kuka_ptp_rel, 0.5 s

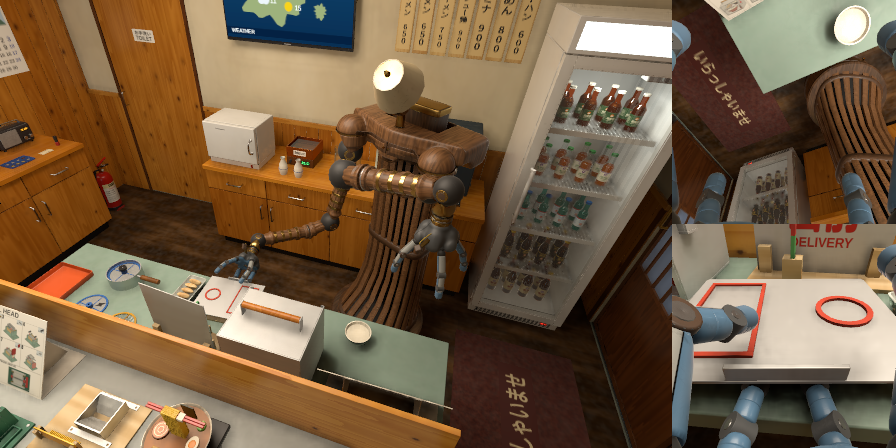R joints 49 7 -31 88 80 -54 56, 782 -271 51, 81 56 -15, 31 -64 -70, 58, tips 0 -45 179, 110 0 179, 0 33 190, -32 4 189. L joints -21 109 66 110 -117 -104 45, 486 520 542, -1 0 -100, 77 -64 0, 195, tips 0 110 179, 110 0 179, 0 -110 179, -110 0 179. Torso joints 368. Base. Camera 1279 912 1319, -56 -58 -60, -74 68 3

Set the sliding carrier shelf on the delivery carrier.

R: PTP_REL {A1 -6.84, A2 5.99, A3 -1.93, A4 -6.35, A5 2.32, A6 8.42, A7 0.90}
R: GRIP(57.9)
L: PTP_REL {A1 0.00, A2 0.02, A3 -0.02, A4 0.05, A5 -0.02, A6 0.01, A7 -0.05}
